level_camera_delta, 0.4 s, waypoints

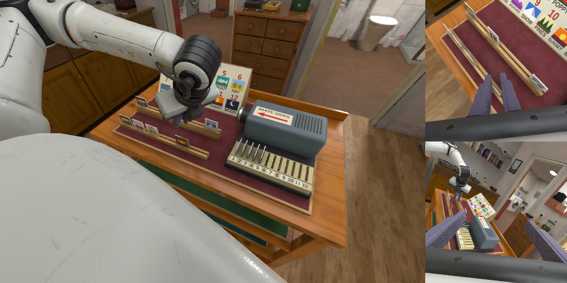R 372 110 19, -49 7 87, 78 -41 47, 128. L -94 342 382, -28 85 44, 84 -1 54, 18. Base. Head 39 49. Camera 466, 0 75 66, 100 0 0

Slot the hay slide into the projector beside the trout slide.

R500500500500500500500 L400525536500448501500 B500500500 E500500
